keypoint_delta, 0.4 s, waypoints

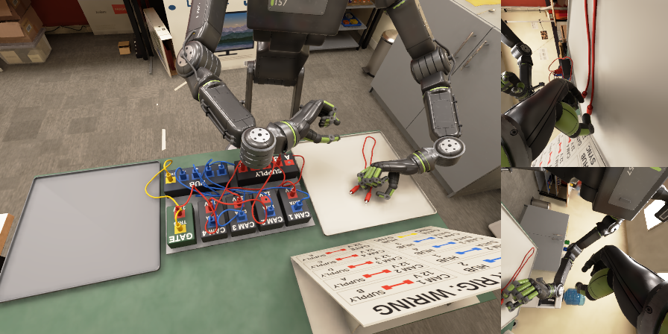R 221 402 390, 94 33 -1, 11 -29 95, 13, tips 15 27 124, 15 67 125, 6 43 74, -10 41 66, -22 39 59. L 386 606 329, -43 62 -66, 83 0 -55, 14, tips 17 -27 106, 17 -67 108, 6 -44 74, -10 -41 66, -21 -39 59. Base. Camera 625, 4 82 56, 100 -5 0

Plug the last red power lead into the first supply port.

R500500500500499504499502495t500500500i500500500m500500500r500500500l500500500 L500500500497499503504499498t501496499i501505499m500500500r500501500l500500501 B500500500
